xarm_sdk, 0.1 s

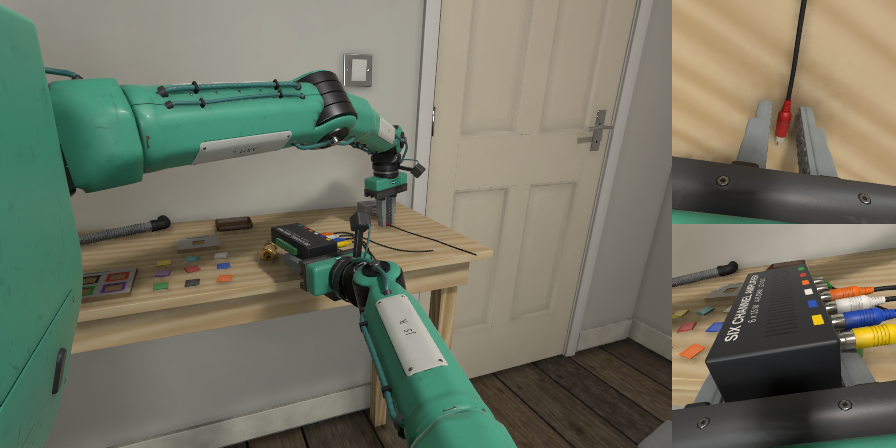R 420 446 47, -26 96 -7, 97 25 -1, 60. L 702 685 15, 6 2 -100, -94 -35 -6, 21. Camera 246 -203 324, 32 90 -31, 94 -33 0
right.set_servo_cartesian([420.0, 446.2, 46.9, -172.1, -85.8, 96.9])
right.set_gripper_position(462)
left.set_servo_cartesian([701.8, 685.4, 15.5, -176.3, -0.1, -69.6])
left.set_gripper_position(159)

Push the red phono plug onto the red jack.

right.set_servo_cartesian([419.8, 445.9, 47.8, -172.9, -86.0, 97.7])
right.set_gripper_position(385)
left.set_servo_cartesian([701.6, 685.4, 9.7, -176.2, 0.0, -69.6])
